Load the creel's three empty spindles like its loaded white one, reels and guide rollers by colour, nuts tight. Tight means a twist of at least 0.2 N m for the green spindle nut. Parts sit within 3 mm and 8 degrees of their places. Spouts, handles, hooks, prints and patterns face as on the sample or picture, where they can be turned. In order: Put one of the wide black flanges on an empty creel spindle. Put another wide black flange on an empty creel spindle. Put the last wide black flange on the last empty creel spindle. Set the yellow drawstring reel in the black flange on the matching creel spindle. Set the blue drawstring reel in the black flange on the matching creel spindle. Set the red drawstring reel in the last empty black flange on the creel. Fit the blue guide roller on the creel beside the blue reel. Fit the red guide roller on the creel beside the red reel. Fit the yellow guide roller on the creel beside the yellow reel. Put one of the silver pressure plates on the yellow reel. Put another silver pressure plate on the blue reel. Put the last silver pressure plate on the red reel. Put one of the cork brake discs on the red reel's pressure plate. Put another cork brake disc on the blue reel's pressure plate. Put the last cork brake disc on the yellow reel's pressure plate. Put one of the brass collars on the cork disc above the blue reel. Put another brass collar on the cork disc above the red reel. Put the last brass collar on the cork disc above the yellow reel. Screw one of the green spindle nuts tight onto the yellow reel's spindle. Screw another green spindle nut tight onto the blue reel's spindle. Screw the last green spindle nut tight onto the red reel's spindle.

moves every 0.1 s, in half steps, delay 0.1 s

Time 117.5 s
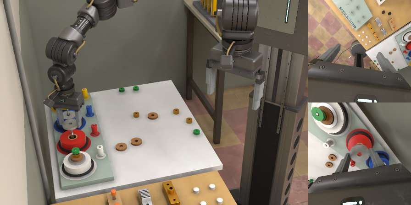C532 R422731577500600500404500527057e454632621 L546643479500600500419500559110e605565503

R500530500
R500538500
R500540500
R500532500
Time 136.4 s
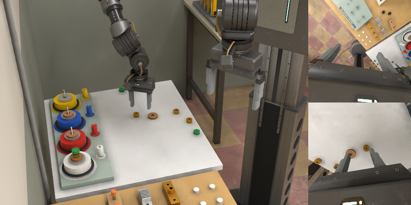C532 R487745625500600500404500528058e454639664 L546643479500600500419500559110e605565503

R548528511
R527522505
R510512503
hold
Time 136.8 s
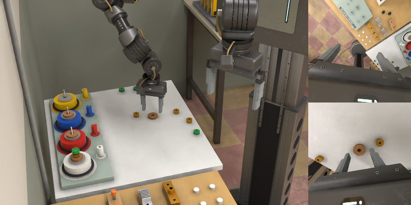C532 R494750627500600500404500528058e455645662 L546643479500600500419500559110e605565503

hold
hold
R500514500
R500530500
R500532500
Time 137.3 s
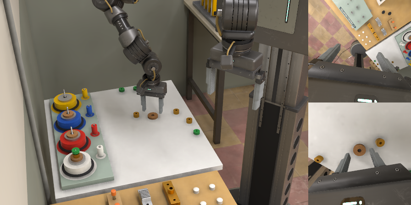C532 R494752627500600500404500528058e455646661 L546643479500600500419500559110e605565503

R500524500
R500512500
R500504500
hold
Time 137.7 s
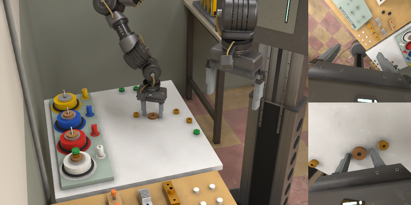C532 R494757627500600500404500528058e456648661 L546643479500600500419500559110e605565503

R502500501499500502475
hold
hold
hold
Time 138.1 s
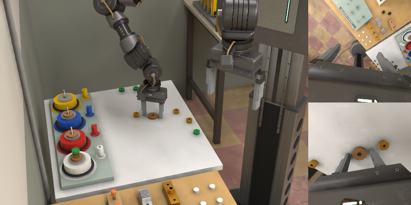C532 R494757627499600500404500528049e456649661 L546643479500600500419500559110e605565503

hold
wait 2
R500498500500500500494
hold
R500500500
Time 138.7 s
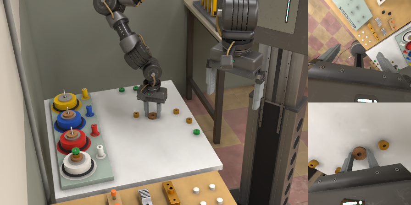C532 R494757627500600500404500528038e456649661 L546643479500600500419500559110e605565503

hold
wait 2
R497480501e494484499
R490458502
R462446505
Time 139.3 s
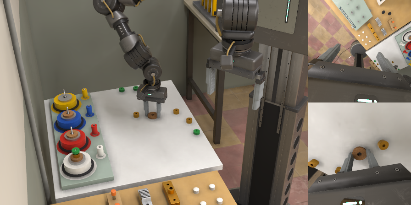C532 R494754627500600500404500528038e455645662 L546643479500600500419500559110e605566503

R432444510
R410452517501500498500
R401464519
R397474517
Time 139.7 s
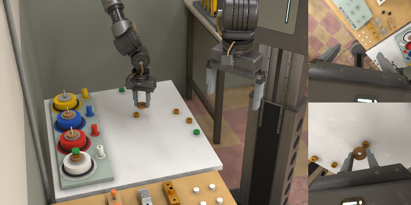C532 R478743630500600500404500528038e455633674 L546643479500600500419500559110e605566503

R395476516
R394476518
R395478516
R397478517
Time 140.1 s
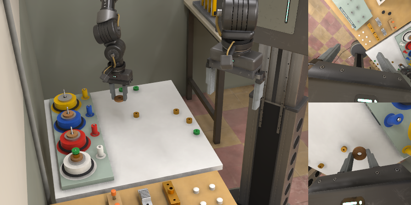C532 R456738634501600500404501527038e456628681 L546643479500600500419500559110e605566503

R395478516
R397478517
R395478516e493490483
R394478518e487492469
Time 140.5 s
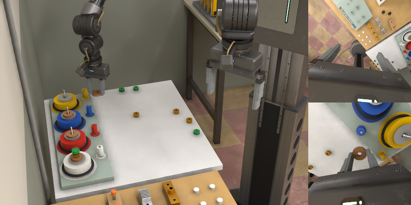C532 R433733638501600500404501527038e456626680 L546643480500600500419500559110e605566503

R395478516
R402484515
R414490515
R438500511
